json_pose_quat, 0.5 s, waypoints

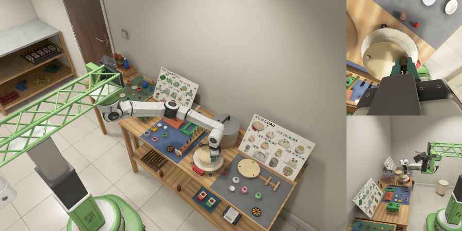R 677 -510 929, 0 0 -100, -71 -70 0, 19. Base. Camera -184 -986 2305, 51 49 -71, 66 -75 -4
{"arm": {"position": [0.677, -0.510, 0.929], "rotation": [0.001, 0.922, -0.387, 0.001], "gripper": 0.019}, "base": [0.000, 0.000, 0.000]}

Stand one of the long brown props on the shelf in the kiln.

{"arm": {"position": [0.677, -0.511, 0.928], "rotation": [0.000, 0.923, -0.386, 0.000], "gripper": 0.029}}
